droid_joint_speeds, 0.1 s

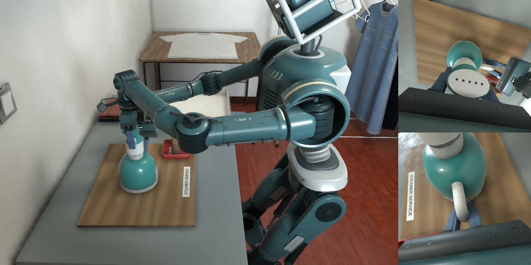R joints 59 20 -61 61 -90 71 -64, 566 -38 56, -2 62 -79, 100 3 0, 18. L joints 84 10 -74 62 -102 100 51, 565 53 188, 0 -1 -100, 3 -100 1, 57. Torso joints 400. Base. Camera 324 1004 794, 2 -86 -52, -100 -3 0

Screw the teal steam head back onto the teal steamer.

[0.00, 0.00, 0.00, 0.00, 0.00, 0.00, 0.00, 1.00, -0.02, -0.01, -0.01, 0.00, -0.01, -0.02, 0.01, 0.57, 0.000, 0.000, 0.000, 0.00]
